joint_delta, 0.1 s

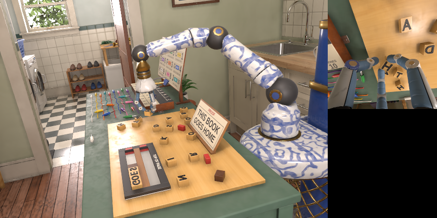R joints 57 49 57 72 -43 82 -52, 519 -262 68, -3 -4 -100, 66 75 -5, 26, tips 0 -18 145, 21 9 146, -21 9 146. Torso joints 414. Base. Camera 645 862 480, -16 -92 -35, -97 21 -11

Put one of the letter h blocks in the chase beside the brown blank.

R469486527523491499505485i493499498m507499498 B500500500
